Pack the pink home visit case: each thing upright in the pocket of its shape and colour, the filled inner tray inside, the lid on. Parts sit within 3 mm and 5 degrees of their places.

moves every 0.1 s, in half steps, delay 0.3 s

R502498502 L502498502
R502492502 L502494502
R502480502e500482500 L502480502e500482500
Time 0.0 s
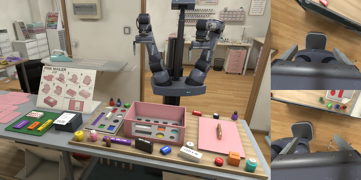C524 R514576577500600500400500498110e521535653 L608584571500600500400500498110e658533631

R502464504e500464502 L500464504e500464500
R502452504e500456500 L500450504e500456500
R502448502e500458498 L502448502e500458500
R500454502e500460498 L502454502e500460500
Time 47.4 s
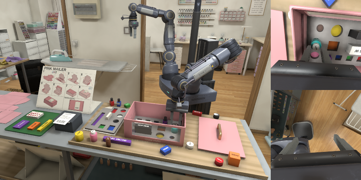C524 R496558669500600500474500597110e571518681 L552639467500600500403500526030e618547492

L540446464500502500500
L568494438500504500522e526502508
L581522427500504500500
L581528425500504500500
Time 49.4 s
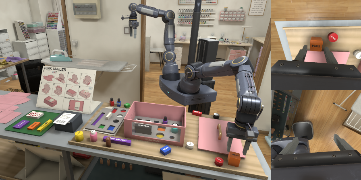C524 R496558669500600500474500597110e571518681 L608646414500600500407500536052e636570485

hold
hold
L498498502
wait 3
L500506504
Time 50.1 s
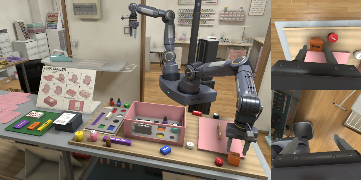C524 R496558669500600500474500597110e571518681 L608646414500600500406500535052e636571485

L500518504
L502528504
L502530502
L500524502
L500516502
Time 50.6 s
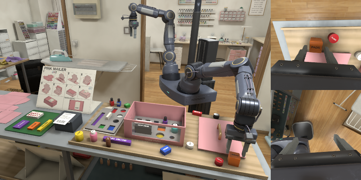C524 R496558669500600500474500597110e571518681 L608649414500600500406500535052e636571485

hold
hold
L500498502500500500460
L500498502500500500460
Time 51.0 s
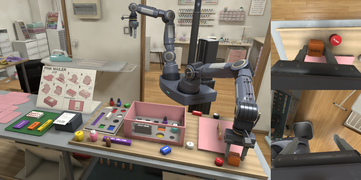C524 R496558669500600500474500597110e571518681 L608654414500600500407500536052e636574484

L500498502500500500460
hold
L502496502500500500460
L502498502500500500490
L502498502500500500490
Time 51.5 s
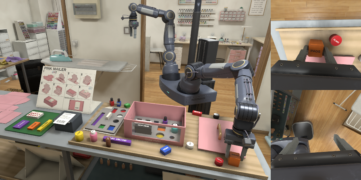C524 R496558669500600500474500597110e571518681 L608654414500600500407500535042e636575484

L500498502500500500490
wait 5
L500480504
L496460508
L481446519
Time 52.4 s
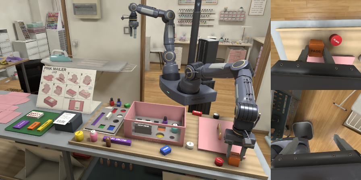C524 R496558669500600500474500597110e571518681 L608654414500600500406500535041e636575484

L464442532500498500500
L447442547
L439446554500498500500
L432446560500496500500
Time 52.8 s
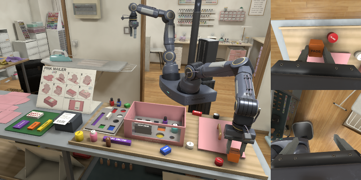C524 R496558669500600500474500597110e571518681 L605646416500600500406500535041e636567487

L432446560e479444523
L430446560
L434450558502498500500
L434448558502496500500
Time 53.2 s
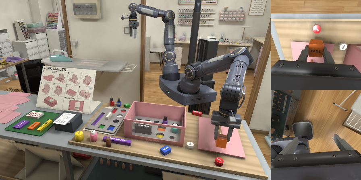C524 R496558669500600500474500597110e571518681 L593636426500600499406501533041e634558490

L432450558
L428460564500498502500
L428474566500498502500
L424486566500496500500
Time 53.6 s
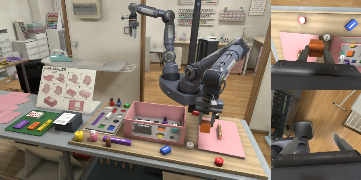C524 R496558669500600500474500597110e571518681 L578625438501600500405501532041e629548495

L422498565
L424516566500498500500
L430532562500498502500
L439548554500496502500
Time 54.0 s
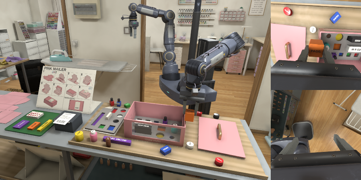C524 R496558670500600500474500597110e571518681 L562619452500600500404500529041e623542498

L441560553
L449566545
L458568540
L470560528500498500500
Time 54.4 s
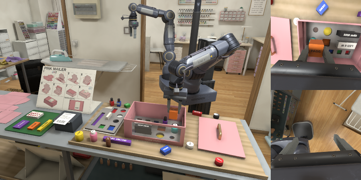C524 R496558670500600500474500597110e571518681 L546626465500600500404500527041e615544494

L483552517
L494536508
L500524506500500502500
L500510502
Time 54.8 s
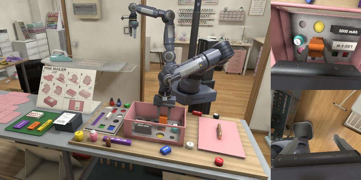C524 R496558670500600500474500597110e571518681 L536642473501600500403501526041e606553486

hold
hold
L502498502
hold
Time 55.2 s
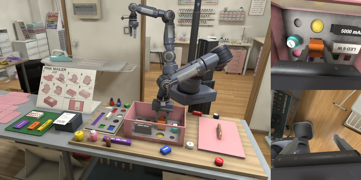C524 R496558670500600500474500597110e572518681 L535647474500600500403500526041e605555484

hold
L504498500
hold
L504498502
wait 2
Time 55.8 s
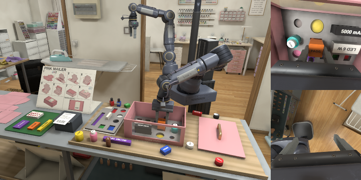C524 R496558670500600500474500597110e571518681 L535647474500600500403500526041e606555484

hold
L502500500
L502504500
L502508500e494500500
L502510500
L502510502
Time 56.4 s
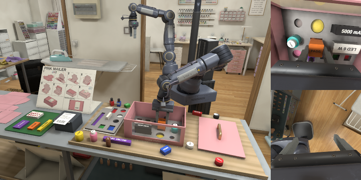C524 R496558670500600500474500597110e571518681 L535647474500600500403500526041e606555484

L502510502
L500508502
L502508502
L502508500
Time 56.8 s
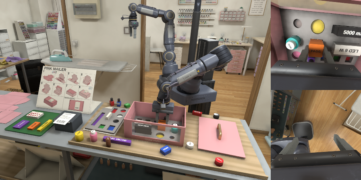C524 R496558670500600500474500597110e571518681 L536649474500600500403500526041e605556484

L502508500500500500510
L502504502500500500508
hold
hold
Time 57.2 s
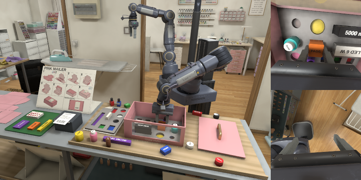C524 R496558670500600500474500597110e571518681 L535652474500600500403500526041e604557483

hold
hold
hold
hold
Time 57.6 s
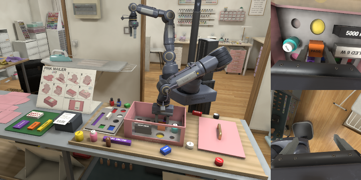C524 R496558670500600500474500597110e571518681 L535652474500600500403500526049e604557483

L500480500
L498460496
L493442484
L484434469500500500486
L477430455
L471428444
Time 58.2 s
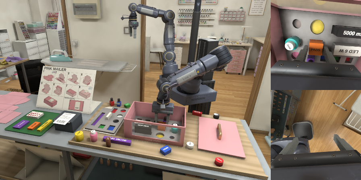C524 R496558670500600500474500597110e571518681 L535649473500600500403500526049e605555484

L468434436
L462442430
L460464428
L460482426e443552479
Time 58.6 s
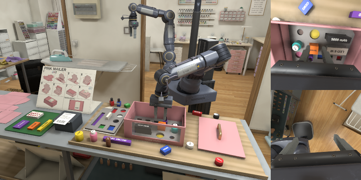C524 R496558670500600500474500597110e571518681 L530634464500600500403500526035e603554485

L466492432e445554481
L473496446
L482496465
L489498479
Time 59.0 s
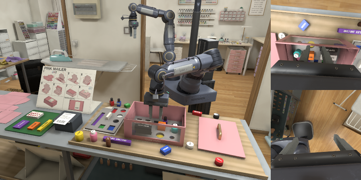C524 R496558670500600500474500597110e572518681 L521625446500600501403500526035e589564480

hold
hold
hold
hold
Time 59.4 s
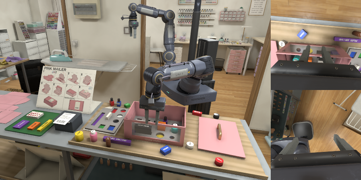C524 R496558669500600500474500597110e572518681 L517625439500600500403500526035e584567480

B505497500
B515492500
B525486500
L494498504 B534481499
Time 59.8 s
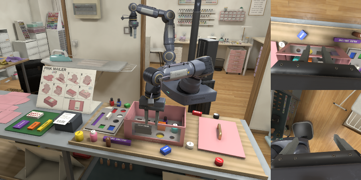C524 R496558670500600500474500597110e572518681 L517625439500600500403500526035e583568480

B542477499
B549474500
B555470500
B558469500
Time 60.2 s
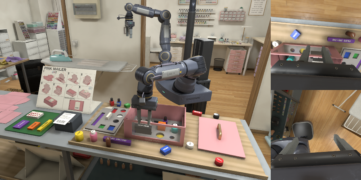C524 R486558672500600500474500597110e560518684 L506625441500600500404500526035e572568483

B557469500
B556469499
B553471499
B547475500
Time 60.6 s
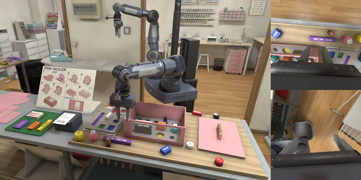C524 R456559679500600500474500597110e528518692 L476625448500600500404500526035e540568490

B540478500
B532482500
B522488500
B512493500
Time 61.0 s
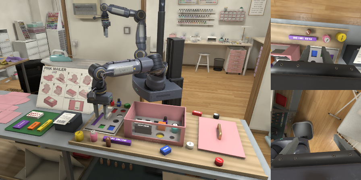C524 R434559685501600500474500597110e510518696 L454625454500600500404500527035e521567495

hold
hold
hold
hold
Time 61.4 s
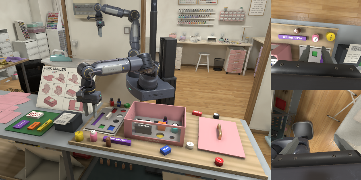C524 R423558688500600500474500597110e499518699 L443625457500600500404500526035e510567498

hold
hold
hold
L502514502
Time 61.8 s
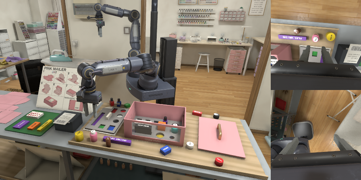C524 R423558688500600500474500597110e499518699 L443625456500600500404500526035e510567498

L504530502
L504550500
L506560500
L506560500
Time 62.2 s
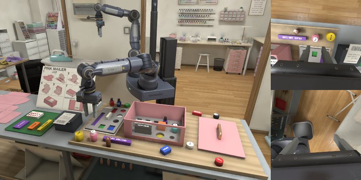C524 R423558688500600500474500597110e499518699 L443626457500600500404500526035e510568498

L504548502
L502530502500498500500e504528492
L502520502e504528492
L502508500
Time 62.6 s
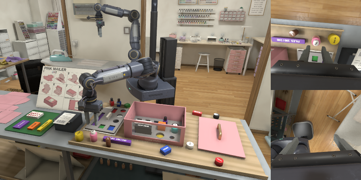C524 R423558688500600500474500597110e499518699 L444638456500600500404500526035e511573496

hold
hold
hold
L500504502
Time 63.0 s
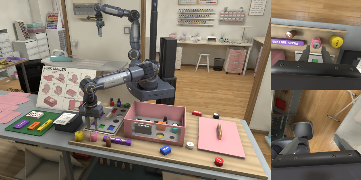C524 R423558688500600500474500597110e499518699 L444643456500600500403500526035e512578494

L498514504
L500522504
L502524502
L502518502
L500512502
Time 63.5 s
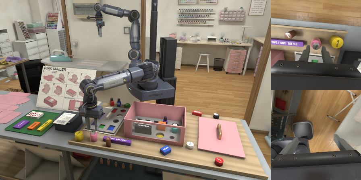C524 R423558688500600500474500597110e499518699 L443645456500600500403500526035e512578494

hold
hold
L502498502500500502465
hold
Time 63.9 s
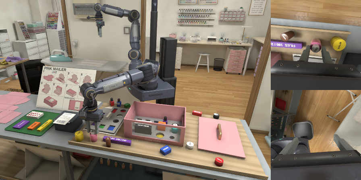C524 R423558688500600500474500597110e499518699 L443650456500600500403500526035e512581494

hold
hold
hold
hold
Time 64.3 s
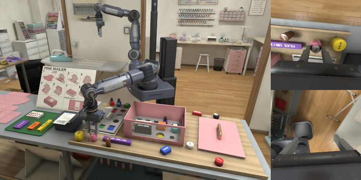C524 R423558688500600500474500597110e499518699 L443650456500600500403500526032e512581493

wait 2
L504478502
L510456505500498500500
L528440508500494500500
L545432511500488500500
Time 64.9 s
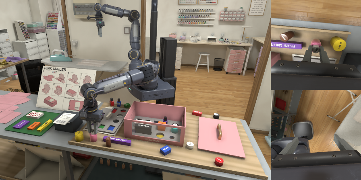C524 R423558688500600500474500597110e499518699 L443649457500600500403500526022e512580494

L563426516500484500500
L577424519500480500500
L581426519502478500500
L583426519502478500500
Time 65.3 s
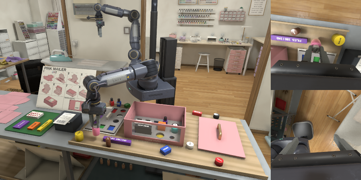C524 R423558688500600500474500597110e499518699 L449638458500600500402500521022e518573494

L585430521500478498500
L593438522500476498500
L599462522502474500500
L607484524502472500500
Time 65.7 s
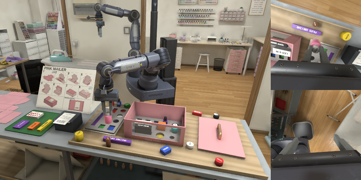C524 R423558688500600500474500597110e498518699 L465623461499600500400499506022e534559500

L609500525500472500500
L607506524500472500500
L607514524502472500500
L609522525502472500500
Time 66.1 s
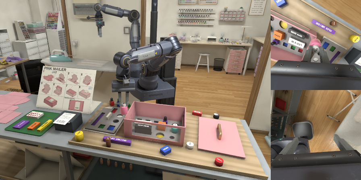C524 R423558688500600500474500597110e498518699 L487614466500600500401500486022e550546512

L609526525500472500500
L607526524500472500500
L605524524500472498500
L605526522500472498500
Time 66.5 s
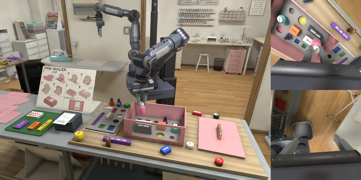C524 R423558688500600500474500597110e498518699 L512618472499600500407499463022e564537530

L605526522500474500500
L601528522500474500500
L595538522500474500500e534510530
L581550519500478500500e535518516
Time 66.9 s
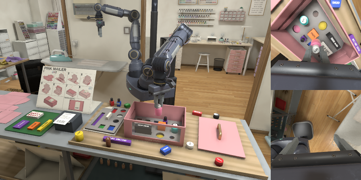C524 R423558688500600500474500597110e498518699 L533624477500600500416500446022e569534539

L553556513500486500500e526522500
L530554508500492498500e517522487
L510540503
L502524500
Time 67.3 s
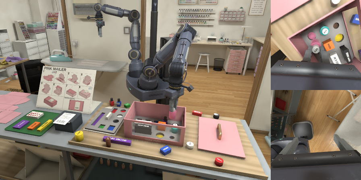C524 R423558688500600500474500597110e498518699 L552632481499600500427499432022e577536545

L502510502
hold
hold
hold
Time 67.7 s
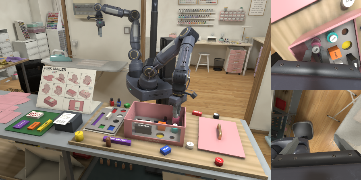C524 R423558688500600500474500597110e498518699 L556642482500600500429500429022e580540543

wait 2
L498498500
hold
L500500500
L500500500
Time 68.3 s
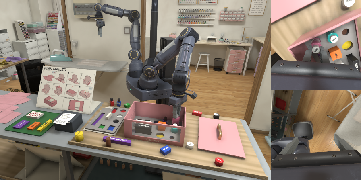C524 R423558688500600500474500597110e498518699 L557642482500600500429500429022e580540543

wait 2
L500500502
L500506502
L500510502
L500510502
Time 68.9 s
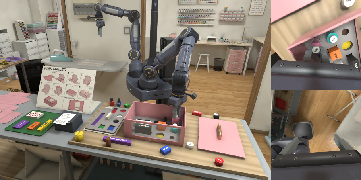C524 R423558688500600500474500597110e498518699 L556642482500600500429500429022e580540543

L500510500
L500510500
L500510502
L500510502
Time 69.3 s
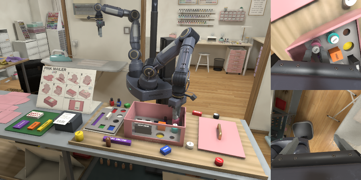C524 R423558688500600500474500597110e498518699 L556644482500600500429500429022e580541542

L500510500
L500506500
L500504502500500500510
L500502502500500500508
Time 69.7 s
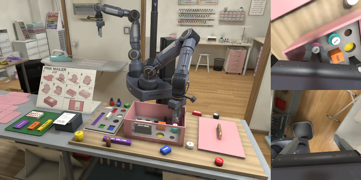C524 R423558688500600500474500597110e498518699 L556647482500600500429500429022e581542540

hold
hold
hold
hold
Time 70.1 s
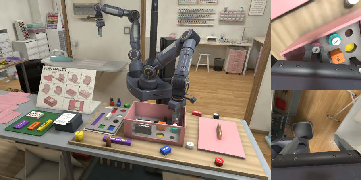C524 R423558688500600500474500597110e498518699 L556648482500600500429500429026e581543540

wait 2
L500480502
L500460502
L502438502
L506424504500498500500
L523422519500494500500e489466555
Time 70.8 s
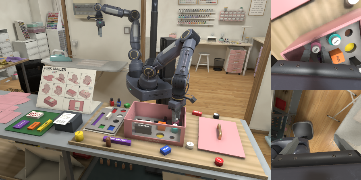C524 R423558688500600500474500597110e498518699 L556646482500600500429500429030e581542541

L540426534500492500506e496470570
L559448550500488500500e504478574
L573470560502484500500e509488577
L578492567502482502500e516498575
